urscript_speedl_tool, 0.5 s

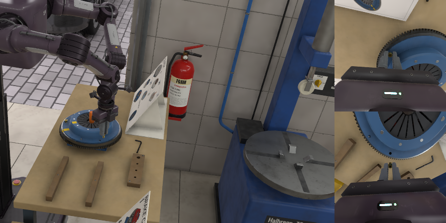R -127 995 1431, 1 100 -1, 62 0 79, 11. L -132 1039 1652, 0 100 0, 5 0 -100, 12. Base. Camera 1119, 8 51 86, 99 -15 0

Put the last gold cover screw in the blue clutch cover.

speedl(in_tool([0.039, 0.005, 0.009, 0.00, 0.01, -0.27]), a=5) # right
rq_move(255) # right
speedl(in_tool([0.000, 0.001, 0.001, 0.00, -0.01, 2.05]), a=5) # left
rq_move(255) # left
set_base([0.000, 0.000, 0.000])
